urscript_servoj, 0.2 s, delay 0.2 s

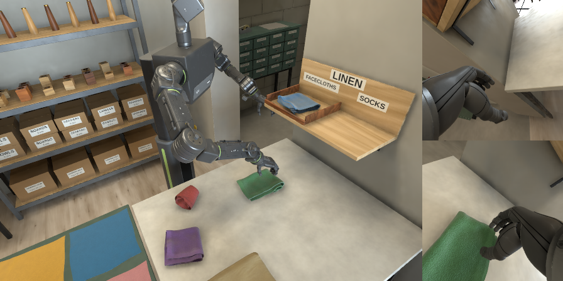R joints 59 46 -100 100 30 -30 44, 472 -115 85, 3 3 -100, 75 66 4, 42, tips 12 12 104, 18 67 105, 3 67 105, -10 67 102, -24 69 92. L joints -31 58 -8 135 5 -53 54, 360 280 157, 13 0 -99, -99 1 -13, 60, tips 13 -3 104, 18 -76 105, 3 -75 105, -11 -76 102, -23 -77 91. Torso joints 830. Base. Camera 662 -978 907, -38 72 -58, 90 42 -8
servoj([1.0225, 0.7980, -1.7530, 1.7491, 0.5313, -0.5172, 0.7659]) # right
rq_move(121) # right
set_thumb([0.012, 0.012, 0.104]) # right
set_index([0.018, 0.067, 0.105]) # right
set_middle([0.003, 0.067, 0.105]) # right
set_ring([-0.010, 0.067, 0.102]) # right
set_little([-0.024, 0.069, 0.092]) # right
servoj([-0.5371, 1.0086, -0.1405, 2.3605, 0.0947, -0.9230, 0.9500]) # left
rq_move(67) # left
set_thumb([0.013, -0.003, 0.104]) # left
set_index([0.018, -0.076, 0.105]) # left
set_middle([0.003, -0.075, 0.105]) # left
set_ring([-0.011, -0.076, 0.102]) # left
set_little([-0.023, -0.077, 0.091]) # left
set_torso([0.830])
set_base([0.000, 0.000, 0.0000])

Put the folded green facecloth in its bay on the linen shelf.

servoj([0.8978, 1.0000, -1.7305, 1.8574, 0.3739, -0.3258, 0.7290]) # right
rq_move(120) # right
set_index([0.018, 0.066, 0.105]) # right
servoj([-0.5352, 1.0084, -0.1417, 2.3601, 0.0949, -0.9242, 0.9495]) # left
rq_move(66) # left
set_thumb([0.013, -0.004, 0.104]) # left
set_index([0.018, -0.075, 0.105]) # left
set_ring([-0.011, -0.075, 0.102]) # left
